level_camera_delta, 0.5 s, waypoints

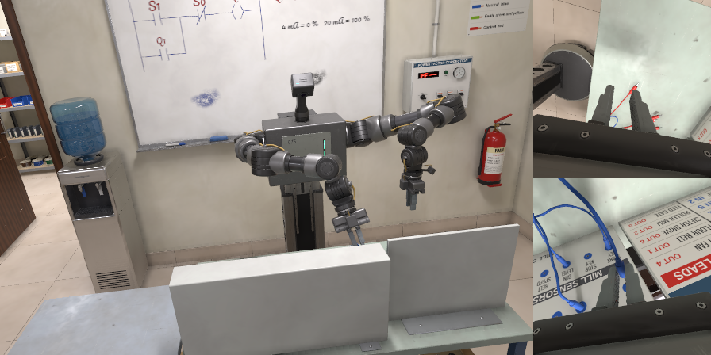R 239 725 1064, 25 85 -46, 97 -24 8, 11. L 507 749 1372, 0 100 0, 9 0 -100, 24. Base. Camera 960, -4 39 92, 100 9 0

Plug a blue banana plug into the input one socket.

R502505475498501498489 L500500500 B500500500
